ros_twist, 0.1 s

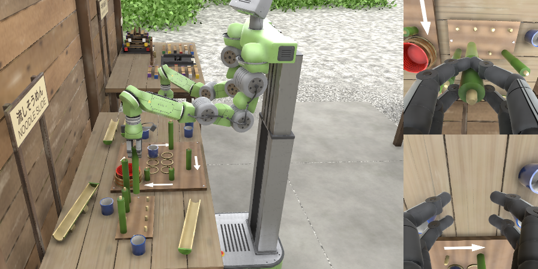R 440 -450 132, 0 0 -100, -100 1 0, 51, tips 19 -33 147, 18 34 146, -18 34 146, -18 -34 147. L 562 318 289, 1 1 -100, 0 100 1, 0, tips 20 4 145, 18 -5 145, -18 -4 144, -18 6 144. Base. Camera 421 1647 1086, -9 -88 -47, -100 8 3

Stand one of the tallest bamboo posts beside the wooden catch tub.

right_twist: {linear: {x: 0.000, y: 0.000, z: 0.000}, angular: {x: 0.00, y: 0.00, z: 0.00}}
right_gripper: {position: 0.051}
right_thumb: {thumb_x: 0.000, thumb_y: 0.000, thumb_z: 0.000}
right_index: {index_x: 0.000, index_y: 0.000, index_z: 0.000}
right_middle: {middle_x: 0.000, middle_y: 0.000, middle_z: 0.000}
right_ring: {ring_x: 0.000, ring_y: 0.000, ring_z: 0.000}
left_twist: {linear: {x: 0.024, y: -0.230, z: 0.029}, angular: {x: 0.00, y: 0.00, z: 0.00}}
left_gripper: {position: 0.001}
left_thumb: {thumb_x: 0.000, thumb_y: 0.000, thumb_z: 0.000}
left_index: {index_x: 0.000, index_y: 0.000, index_z: 0.000}
left_middle: {middle_x: 0.000, middle_y: 0.000, middle_z: 0.000}
left_ring: {ring_x: 0.000, ring_y: 0.000, ring_z: 0.000}
cmd_vel: {linear: {x: 0.000, y: 0.000}, angular: {z: 0.00}}
